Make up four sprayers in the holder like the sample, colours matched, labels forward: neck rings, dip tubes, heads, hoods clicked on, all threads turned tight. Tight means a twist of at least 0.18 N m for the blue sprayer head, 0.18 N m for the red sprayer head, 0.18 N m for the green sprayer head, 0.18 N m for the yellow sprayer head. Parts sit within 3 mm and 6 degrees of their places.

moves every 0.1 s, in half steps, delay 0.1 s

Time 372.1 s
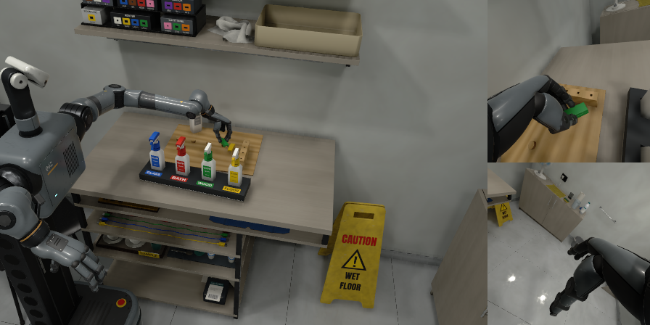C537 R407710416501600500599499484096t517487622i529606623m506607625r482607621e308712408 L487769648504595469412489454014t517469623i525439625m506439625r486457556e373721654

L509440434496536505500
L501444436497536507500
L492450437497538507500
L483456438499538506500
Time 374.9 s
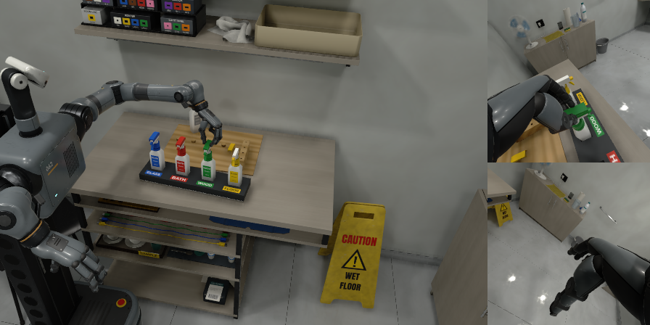C537 R407710416501600500599499484096t517487622i529606623m506607625r482607621e308712408 L472750613490595472403497526014t517469623i525439625m506439625r486457556e368721656

L496506498496500484500
L500508497
hold
hold
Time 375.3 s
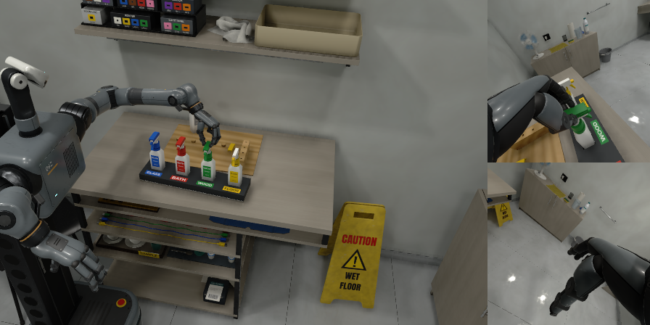C537 R407710416501600500599499484096t517487622i529606623m506607625r482607621e308712408 L471751613497595470403505525014t517469623i525438625m506439625r486457556e364725655

hold
L500502500
L500506500
L500512500
L500516500
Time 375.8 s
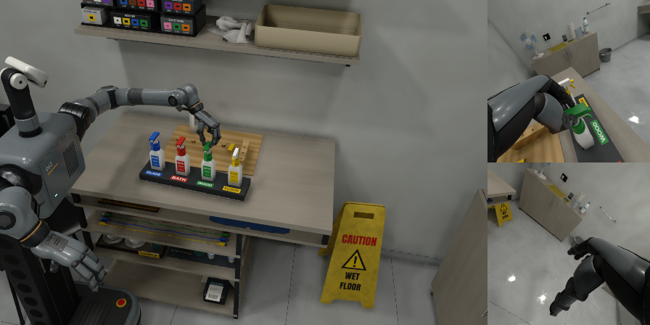C537 R407710416501600500599499484096t517487622i529606623m506607625r482607621e308712408 L471751613497595470403505525014t517469623i525438625m506439625r486457556e364725655

L500518500
L500522500
L501526502
L501526502
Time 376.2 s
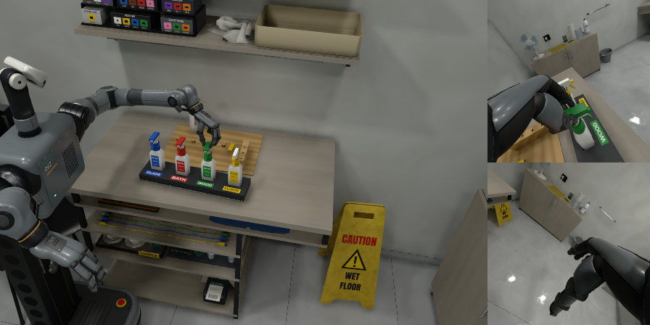C537 R406710416501600500599499484096t517487622i529606623m506607625r482607621e308712408 L471752613498595470403506525014t517469623i525438625m506439624r486457556e364725655

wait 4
L500526500
L500528500
L501532502
L500534503
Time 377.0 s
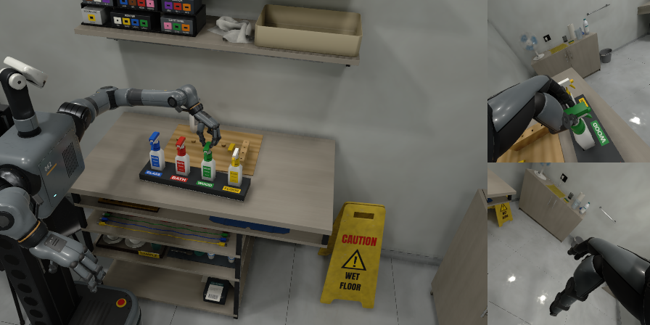C537 R406710416501600500599499484096t517487622i529606623m506607625r482607621e308712408 L471752613498595470403506525014t517470623i525438625m506439624r486457556e364725655

L500534503
hold
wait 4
L501514502
L501498502
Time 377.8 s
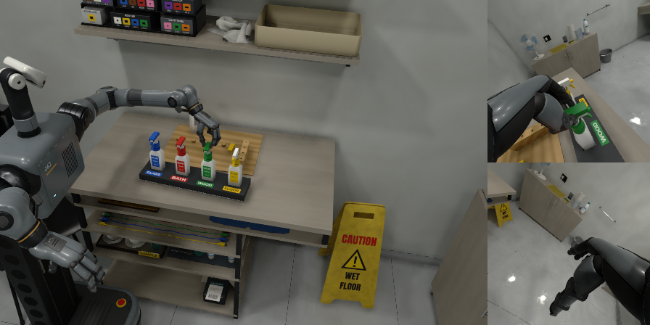C537 R406710416501600500599499484096t517487622i529606623m506607625r482607621e308712408 L471752613498595470404506525014t517470623i525438625m506439624r486457556e364725655

L501494502
L501490502500502500500
L498488501500502500500
L497488500
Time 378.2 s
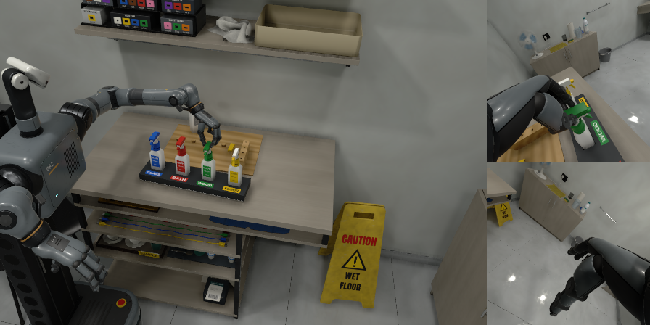C537 R407710417501600500599499484096t517487622i529606623m506607625r482607621e308712408 L472751613496595470404505526014t517470623i525439625m506439624r486457556e365725655

hold
hold
L501500502
hold
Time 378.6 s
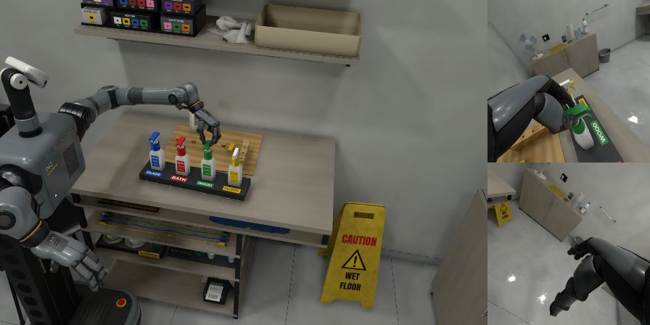C537 R407709416501600500599499484096t517487622i529606623m506607625r482607621e308712408 L472750613496595470404505526014t517470623i525439625m506439624r486457556e365724655

hold
L498504501t504472489i499515494m500514493
L500510500t501490497i500505498m500505498
Lt500501500i500499500m500499500
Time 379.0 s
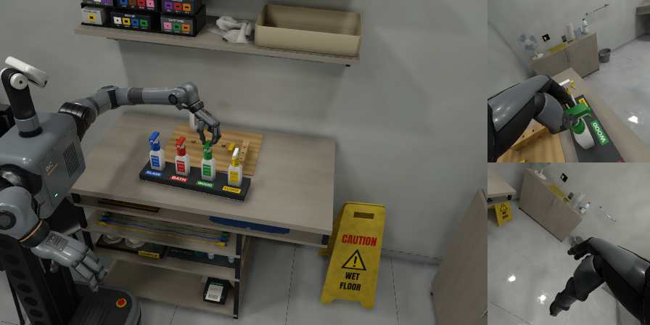C537 R407710416501600500599499484096t517487622i529606623m506607625r482607621e308712408 L472750613496595470404505526015t517470623i525439625m506439625r486457556e365725655

L500500500t500501500m500499500
L500476507503500500500t500501500i500498500m500498500
L503460518504500499500t500501500i500498500m500498500
L512480548512500496500t500504500i501494500m500494500r500501502
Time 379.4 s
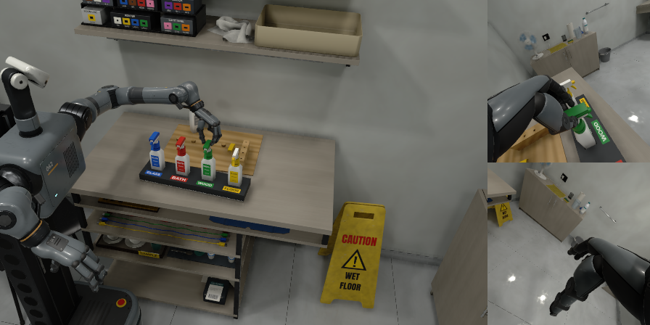C537 R407709416501600500599499484096t517487622i529606623m506607625r482607621e308712408 L472748614496596471404504526020t517473623i525436625m506437625r486457556e365724655

L522516578519500496500t500509500i501490500m500490500r500501505
L529540592522498496500t500511500i501488500m500487500r500500506e508486501
L531550591524498495500i501491500r500501505
L532556585524498495500r500501505
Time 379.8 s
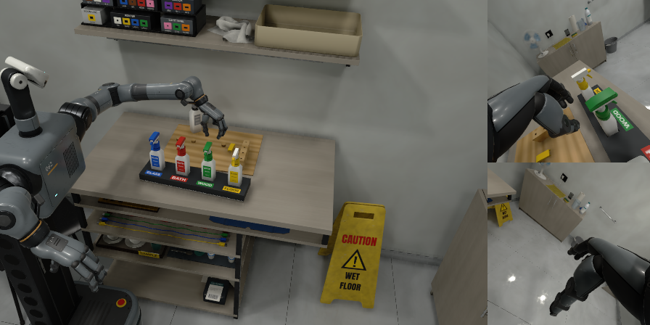C537 R407709416501600500599499484096t517487622i529606623m506607625r482607621e308712408 L477752631499599484404503526040t517481623i526425625m506425625r487458561e367721656

L531560581524498495500r500501504
L534562579524498495500
L534566579524498495500r500500502
L533568577523500494500
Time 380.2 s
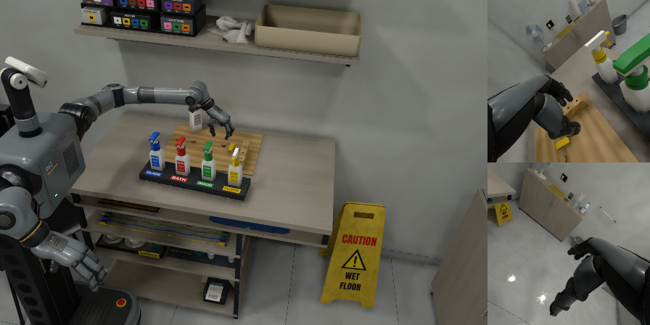C537 R407710416501600500599499484096t517487622i529606623m506607625r482607621e308712408 L484765649502600501403502526046t517484623i526422625m506422625r487459566e370722655

L530572577521500495500
L528570576521498495500
L528570576521498495500
L526572575519500496500
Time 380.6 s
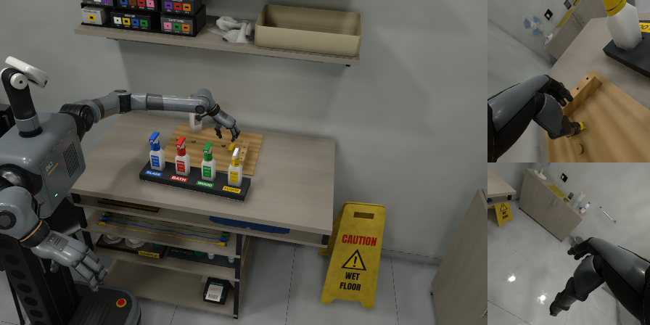C537 R407710416501600500599499484096t517487622i529606623m506607625r482607621e308712408 L491780666505599516403501526046t517484623i526422625m506422625r487459567e377727652

L523570570518500497500
L517560554515500497500
L510546535510500497500
L504526516
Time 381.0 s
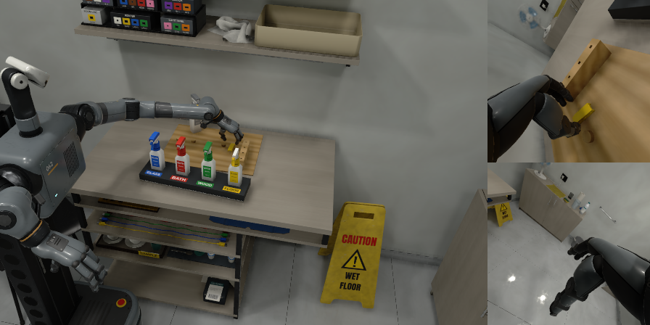C537 R407710417501600500599499484096t517487622i529606623m506607625r482607621e308712408 L495793680507596527403500526046t517484623i526422625m506422625r487459567e386733646

hold
hold
hold
L502504499t500497500i500503500m500503500
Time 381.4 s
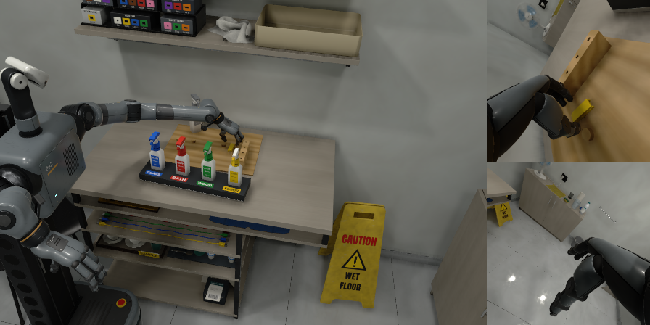C537 R407710416501600500599499484096t517487622i529606623m506607625r482607621e308712408 L495795681507596528403500526046t517484623i526422625m506422625r487459567e387734645

L502510496t500495500i500505500m500506500
L501516494i499505500
L500522497t500496500i499506500m500506500
L499522498t500496500i499506500m500506500
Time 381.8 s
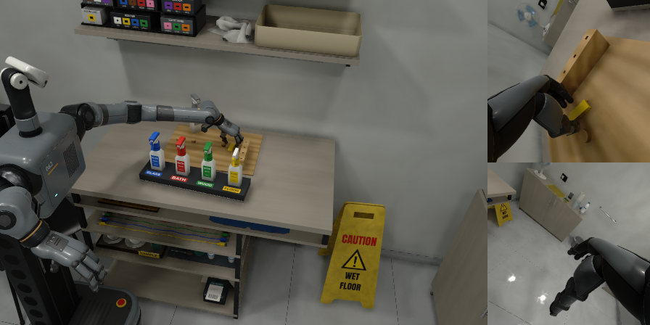C537 R407710416501600500599499484096t517487622i529606623m506607625r482607621e308712408 L496798681507596528403500526036t517480623i526427625m506427625r487459567e388735644

L499518498i499506500m500506500
L498512501t500496500i499506500m500506500
L500508500t500496500i499506500m500506500
Lt500496500i499506500m500506500
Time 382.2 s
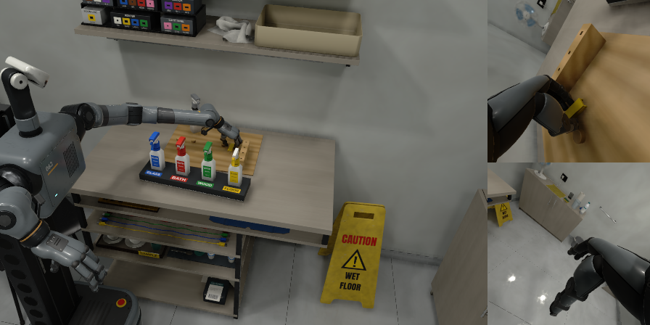C537 R407710416501600500599499484096t517487622i529606623m506607625r482607621e308712408 L495801681507596528403500526024t517476623i525436625m506436625r487459567e389737643

Lt500496500i499506500m500506500
Lt500496500i499506499m500506499
Lt501494499m500504499
Lt502479494i499510496m500509495r500500498
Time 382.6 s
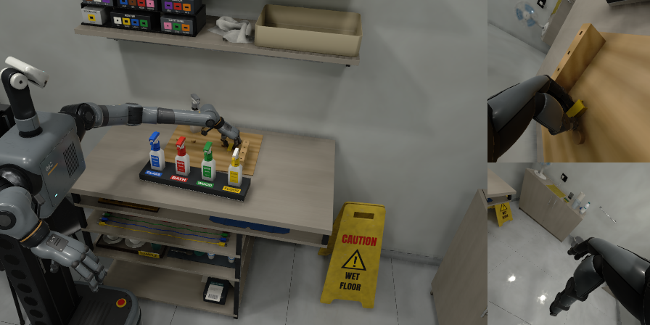C537 R407710416501600500599499484096t517487622i529606623m506607625r482607621e308712408 L496801680507596528403500526018t517475624i525440625m506440625r487459567e389737643

Lt504466486i499516493m500515492r500500497
Lt505462483i499518492m500517490
Lt505462483i498520492m500518491r500500497
Lr500500497
